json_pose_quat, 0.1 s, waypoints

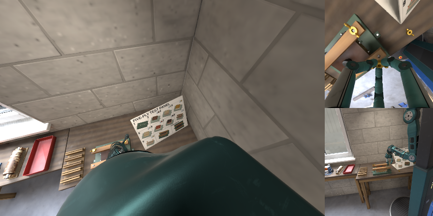R 353 50 134, 0 0 -100, -100 9 0, 12, tips 0 -12 150, 13 7 151, -13 8 151. Base. Camera 83 -47 900, 41 -37 -83, -66 -75 0
{"arm": {"position": [0.353, 0.050, 0.134], "rotation": [0.001, -0.676, 0.737, 0.000], "gripper": 0.012, "thumb": [0.000, -0.012, 0.150], "index": [0.013, 0.007, 0.151], "middle": [-0.013, 0.008, 0.151]}, "base": [0.000, 0.000, 0.000]}

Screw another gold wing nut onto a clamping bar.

{"arm": {"position": [0.354, 0.048, 0.116], "thumb": [0.000, 0.007, 0.139], "index": [-0.017, -0.007, 0.129], "middle": [0.017, -0.006, 0.129]}}
